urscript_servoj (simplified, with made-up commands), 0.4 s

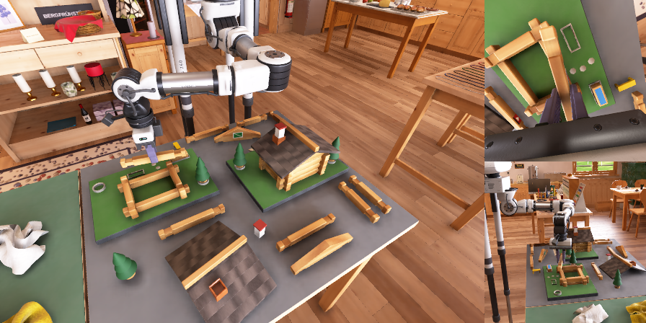R joints -10 87 90 111 92 91 -6, 566 -328 907, -1 1 -100, -100 8 1, 17. Torso joints 664. Base. Camera 1160 -268 1372, -69 26 -67, 35 94 0
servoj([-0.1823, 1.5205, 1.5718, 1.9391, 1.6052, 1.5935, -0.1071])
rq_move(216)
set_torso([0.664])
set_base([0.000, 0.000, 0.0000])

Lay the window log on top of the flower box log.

servoj([-0.0987, 1.4950, 1.6013, 1.8414, 1.6503, 1.5654, -0.3212])
rq_move(255)
set_base([0.000, 0.000, 0.0001])
